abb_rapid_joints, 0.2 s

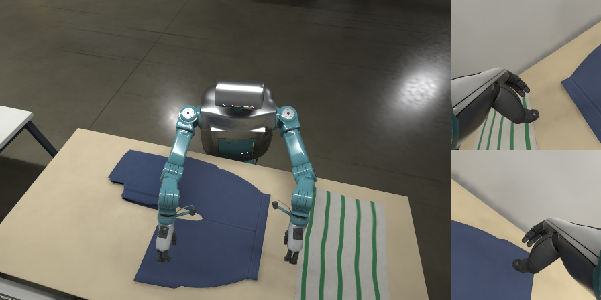R joints 86 14 -18 71 12 -96 26, 742 -263 961, 11 5 -99, 95 -29 9, 44, tips 15 18 124, 21 76 125, 4 76 125. L joints 89 14 -29 70 29 -91 23, 739 175 961, 8 -8 -99, -100 3 -9, 44, tips 15 -17 124, 21 -76 125, 4 -76 125. Torso joints 146. Base. Camera 1015 -61 1951, -60 0 -80, -1 100 1
T_ROB_R: MoveAbsJ [86.2,13.6,-17.5,71.2,12.1,-96.3,26.5], vmax, fine, tool0;
T_ROB_R: g_MoveTo 43.7;
T_ROB_R: Set_thumb [15.2,17.6,124.1];
T_ROB_R: Set_index [21.1,76.4,125.5];
T_ROB_R: Set_middle [4.1,76.2,125.1];
T_ROB_L: MoveAbsJ [89.5,13.6,-28.6,70.3,29.5,-91.0,22.8], vmax, fine, tool0;
T_ROB_L: g_MoveTo 43.9;
T_ROB_L: Set_thumb [14.6,-17.3,124.1];
T_ROB_L: Set_index [21.1,-76.4,125.4];
T_ROB_L: Set_middle [4.2,-76.0,125.1];
Set_torso [145.6];
Set_base [0.0,0.0,0.0];

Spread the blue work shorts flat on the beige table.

T_ROB_R: MoveAbsJ [84.5,14.8,-15.8,68.4,10.2,-91.9,29.8], vmax, fine, tool0;
T_ROB_R: g_MoveTo 43.9;
T_ROB_R: Set_thumb [15.4,17.7,124.2];
T_ROB_R: Set_index [21.0,76.5,125.5];
T_ROB_R: Set_middle [4.2,76.3,125.2];
T_ROB_L: MoveAbsJ [88.4,10.1,-29.5,67.3,25.9,-87.6,28.1], vmax, fine, tool0;
T_ROB_L: g_MoveTo 44.0;
T_ROB_L: Set_thumb [14.6,-17.8,124.2];
T_ROB_L: Set_index [21.0,-76.6,125.5];
T_ROB_L: Set_middle [4.2,-76.2,125.2];
